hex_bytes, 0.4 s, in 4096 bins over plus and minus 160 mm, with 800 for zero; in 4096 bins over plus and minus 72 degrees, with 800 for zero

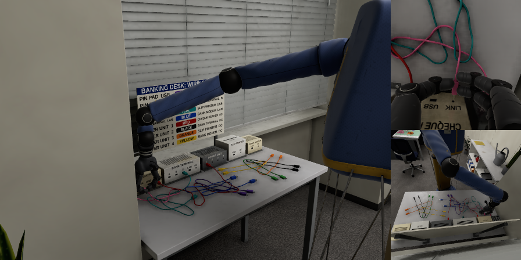R -244 689 1296, -6 100 -2, -74 -5 -67, 3, tips 0 -15 159, 15 10 161, -15 13 160. Camera 721, -1 29 96, 100 2 0

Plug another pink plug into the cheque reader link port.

7E27F68118027FC803FFF800800800800800800800800800
